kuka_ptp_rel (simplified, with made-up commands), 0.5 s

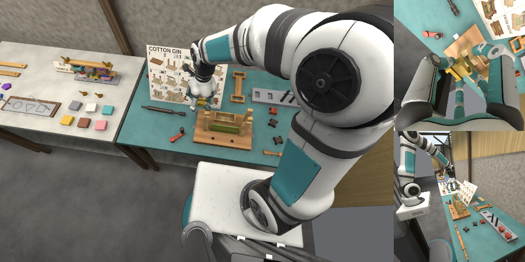R joints -33 11 119 1 48 125, 432 245 1053, 1 2 -100, -5 -100 -2, 38, tips 0 -25 147, 50 -17 147, 16 23 147, -16 23 147, -50 -16 147. Torso joints 734. Base. Camera 2 197 1658, 43 7 -90, 16 -99 0

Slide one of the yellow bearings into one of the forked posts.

PTP_REL {A1 3.44, A2 0.34, A3 2.64, A4 0.13, A5 -3.02, A6 -5.43}
GRIP(23.6)
